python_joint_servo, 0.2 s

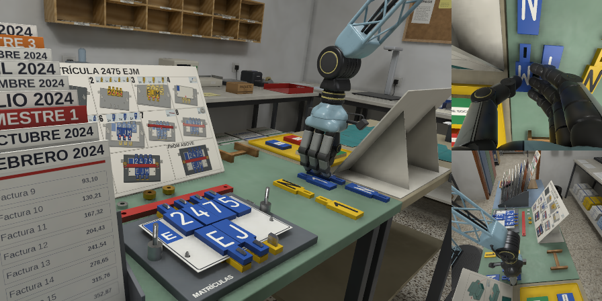R joints 31 57 23 91 -31 39 -98, 763 -201 34, 0 0 -100, -25 97 0, 12, tips 0 -21 176, 30 14 178, 0 14 179, -30 14 178. Torso joints 625. Base. Camera 97 511 335, 82 -49 -29, -49 -87 9
arm.servo_j([0.545, 0.987, 0.394, 1.585, -0.540, 0.679, -1.705])
arm.gripper.move(0.012)
arm.move_thumb(0.000, -0.021, 0.176)
arm.move_index(0.030, 0.014, 0.178)
arm.move_middle(0.000, 0.014, 0.179)
arm.move_ring(-0.030, 0.014, 0.178)
torso.move(0.625)
base.move(0.000, 0.000, 0.000)

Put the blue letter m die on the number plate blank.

arm.servo_j([0.543, 0.934, 0.405, 1.628, -0.528, 0.689, -1.691])
arm.gripper.move(0.000)
arm.move_thumb(0.000, 0.013, 0.159)
arm.move_index(0.030, -0.003, 0.171)
arm.move_middle(0.000, -0.004, 0.171)
arm.move_ring(-0.030, -0.004, 0.170)
